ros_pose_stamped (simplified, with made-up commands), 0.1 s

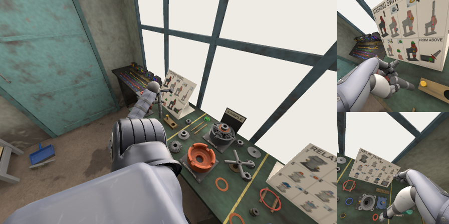R 501 -166 473, 0 0 -100, 100 0 0, 96, tips 15 -12 123, 21 106 124, 4 106 125, -13 107 122, -28 104 102. L 267 706 171, 0 -1 -100, -40 -92 1, 19, tips 15 -30 124, 24 -64 126, 6 -64 125, -10 -42 56, -22 -41 51. Base. Head 68 43. Camera 82 78 695, 28 68 -68, 93 -38 0
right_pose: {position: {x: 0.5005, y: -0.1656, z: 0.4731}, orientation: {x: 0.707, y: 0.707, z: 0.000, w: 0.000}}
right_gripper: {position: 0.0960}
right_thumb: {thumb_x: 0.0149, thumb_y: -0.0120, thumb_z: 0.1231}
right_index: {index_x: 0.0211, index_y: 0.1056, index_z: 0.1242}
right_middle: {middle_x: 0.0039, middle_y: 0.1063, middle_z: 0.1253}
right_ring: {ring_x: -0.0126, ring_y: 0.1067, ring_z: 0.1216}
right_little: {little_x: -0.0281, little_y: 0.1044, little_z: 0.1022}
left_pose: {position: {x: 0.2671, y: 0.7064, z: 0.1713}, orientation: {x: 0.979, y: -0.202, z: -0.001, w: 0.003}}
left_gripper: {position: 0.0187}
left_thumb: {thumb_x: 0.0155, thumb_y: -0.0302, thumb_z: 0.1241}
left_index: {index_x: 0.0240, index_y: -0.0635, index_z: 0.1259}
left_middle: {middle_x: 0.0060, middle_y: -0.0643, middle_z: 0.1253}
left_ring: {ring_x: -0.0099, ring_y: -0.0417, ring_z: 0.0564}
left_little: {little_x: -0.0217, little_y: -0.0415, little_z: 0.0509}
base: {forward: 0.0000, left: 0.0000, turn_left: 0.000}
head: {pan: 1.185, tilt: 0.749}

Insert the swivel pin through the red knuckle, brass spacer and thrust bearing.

right_pose: {position: {x: 0.5004, y: -0.1665, z: 0.4728}, orientation: {x: 0.707, y: 0.707, z: 0.000, w: 0.000}}
left_pose: {position: {x: 0.2672, y: 0.7061, z: 0.1803}, orientation: {x: 0.979, y: -0.202, z: 0.000, w: 0.002}}
left_gripper: {position: 0.0035}
left_thumb: {thumb_x: 0.0211, thumb_y: -0.0727, thumb_z: 0.1021}
left_index: {index_x: 0.0199, index_y: -0.0388, index_z: 0.1156}
left_middle: {middle_x: 0.0051, middle_y: -0.0425, middle_z: 0.1145}
left_ring: {ring_x: -0.0100, ring_y: -0.0428, ring_z: 0.0558}
left_little: {little_x: -0.0212, little_y: -0.0411, little_z: 0.0517}
base: {forward: 0.0002, left: 0.0000, turn_left: 0.000}
